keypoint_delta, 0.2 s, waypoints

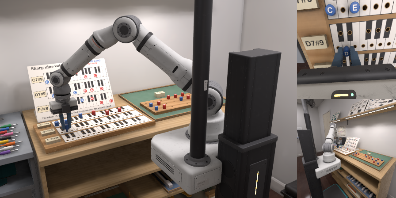R -382 533 1192, 1 100 0, 86 0 51, 17. Base. Camera 586, -1 33 94, 100 2 0

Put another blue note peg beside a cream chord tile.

R500506500515500509485500491 B500500500
